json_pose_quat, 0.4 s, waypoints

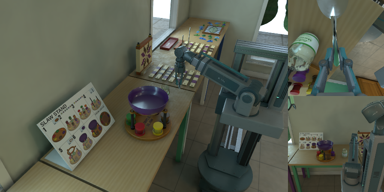R -11 -469 130, 13 7 -99, -45 89 0, 12. Base. Camera 1331 -120 971, -74 -35 -58, -43 91 0
{"arm": {"position": [-0.011, -0.469, 0.130], "rotation": [0.072, -0.233, 0.970, 0.019], "gripper": 0.012}, "base": [0.000, 0.000, 0.000]}

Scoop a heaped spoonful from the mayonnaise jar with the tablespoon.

{"arm": {"position": [0.006, -0.482, 0.158], "rotation": [0.167, -0.087, 0.982, 0.014], "gripper": 0.000}}
